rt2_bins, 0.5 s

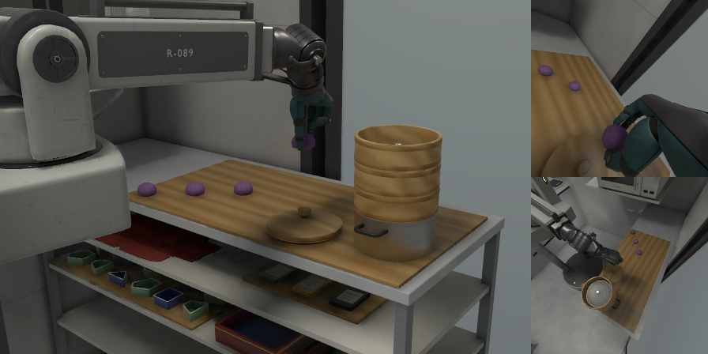R 615 119 200, -2 3 -100, 79 61 0, 40, tips 15 18 122, 24 73 123, 6 73 123, -9 31 77, -18 31 69. Base. Camera -195 -826 523, 57 76 -31, 79 -61 -2

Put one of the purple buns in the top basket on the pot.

0 141 61 189 128 128 154 154 128 128 128 128 128 128 128 128 128 128 128 128 128 128 128 128 128 128
